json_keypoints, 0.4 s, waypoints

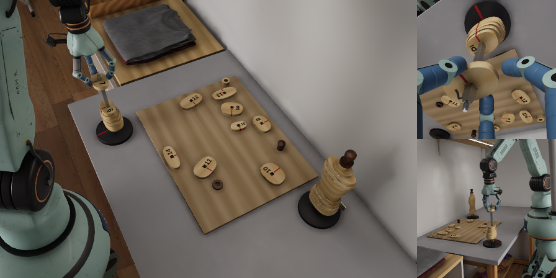R 311 267 235, 0 -12 -99, 96 29 -3, 45, tips 0 -32 147, 23 13 146, -28 16 147. Base. Camera 3 -503 961, 43 43 -80, 73 -68 2
{"arm": {"points": [310.7, 282.0, 353.8, 279.9, 258.1, 235.8, 342.0, 276.8, 233.6], "thumb": [0.0, -32.1, 146.8], "index": [23.3, 13.4, 145.9], "middle": [-27.9, 16.3, 147.1]}, "base": [0.0, 0.0, 0.000]}

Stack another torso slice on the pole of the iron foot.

{"arm": {"points": [315.9, 302.2, 307.4, 288.4, 261.5, 195.1, 335.8, 275.2, 189.5], "thumb": [0.0, -27.1, 145.6], "index": [23.3, 13.2, 146.0], "middle": [-23.5, 10.7, 145.5]}, "base": [0.0, 0.1, 0.000]}
